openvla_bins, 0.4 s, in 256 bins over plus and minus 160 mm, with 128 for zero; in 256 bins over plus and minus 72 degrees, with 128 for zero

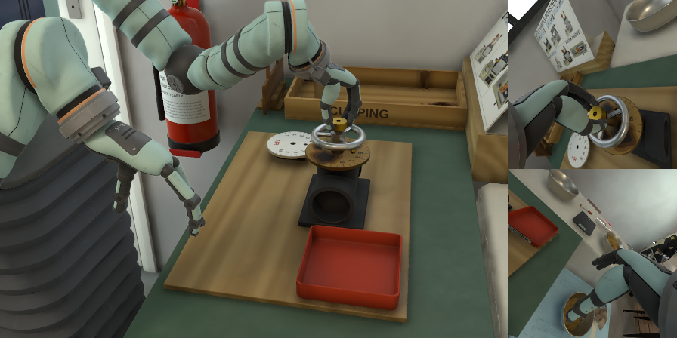R -108 49 640, 5 86 51, 92 16 -35, 81, tips 13 -10 103, 18 89 104, 3 90 105. L 141 -79 950, 5 86 51, -81 33 -48, 25, tips 13 -20 105, 19 -57 105, 3 -58 106. Base. Camera 599, -5 -86 -51

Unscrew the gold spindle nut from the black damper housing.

128 128 128 128 128 128 255 128 128 128 128 128 128 128 128 128 127 128 128 131 192 166 100 128 130 128 128 125 128 128 125 128 128 128 128
